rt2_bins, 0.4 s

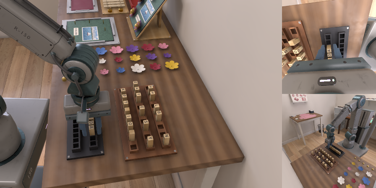R 370 -25 42, 1 0 -100, -98 -19 -1, 28. Camera 495 -490 611, 1 73 -68, 100 1 3

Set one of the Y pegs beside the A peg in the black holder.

0 128 128 136 128 128 128 190
